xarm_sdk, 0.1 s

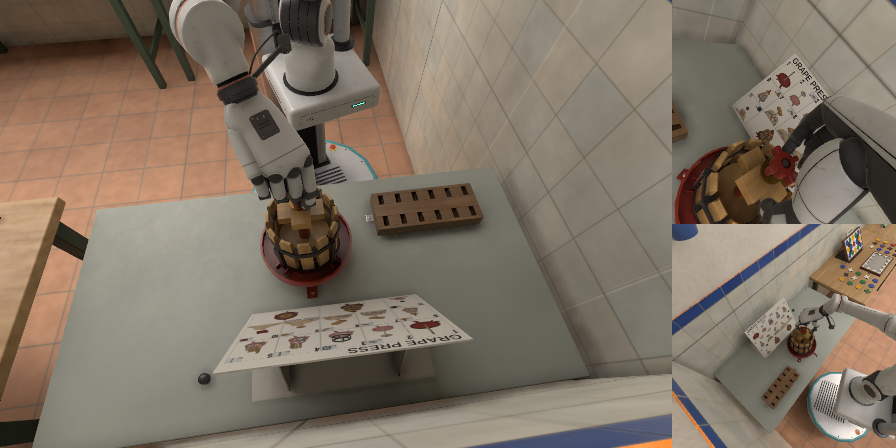R 512 -204 288, 1 0 -100, 97 24 1, 45, tips 22 21 175, 21 112 176, 9 62 105, -14 57 94, -30 56 84. Base. Camera 883 -268 806, -44 19 -88, 39 92 0
arm.set_servo_cartesian([512.1, -204.1, 287.9, 179.5, 0.3, 103.6])
arm.set_gripper_position(281)
arm.move_thumb(21.5, 20.9, 175.0)
arm.move_index(21.5, 112.3, 176.2)
arm.move_middle(9.2, 62.2, 105.1)
arm.move_ring(-13.7, 57.3, 93.9)
arm.move_little(-30.2, 55.8, 84.0)
base.move(0.0, 0.0, 0.0)

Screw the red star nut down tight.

arm.set_servo_cartesian([509.3, -204.6, 292.4, 180.1, -0.2, 103.6])
arm.set_gripper_position(282)
arm.move_thumb(21.5, 20.2, 175.4)
arm.move_index(21.4, 112.9, 176.2)
arm.move_middle(9.2, 62.3, 104.5)
arm.move_ring(-13.7, 57.3, 94.1)
arm.move_little(-30.0, 56.0, 84.0)
base.move(-0.1, -0.1, 0.0)
